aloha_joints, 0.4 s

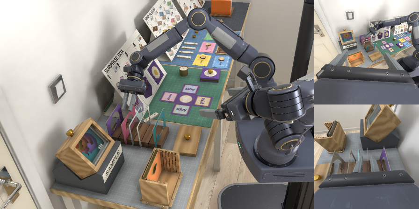R joints 8 51 10 71 36 50 80, 641 -60 160, 24 80 -56, 96 -28 0, 20. L joints 11 -25 -22 95 36 89 100, 301 324 467, 60 -66 -46, -72 -69 4, 110. Torso joints 510. Base. Camera 392 1103 1072, 8 -79 -61, -100 -4 -9
[0.195, -0.436, -0.385, 1.664, 0.630, 1.547, 1.741, 1.00, 0.133, 0.886, 0.174, 1.238, 0.627, 0.878, 1.395, 0.18, 0.510, 0.000, 0.000, 0.000]

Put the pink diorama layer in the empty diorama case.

[0.195, -0.436, -0.385, 1.664, 0.630, 1.547, 1.741, 1.00, 0.142, 0.898, 0.175, 1.234, 0.629, 0.875, 1.381, 0.18, 0.510, 0.000, 0.000, 0.000]
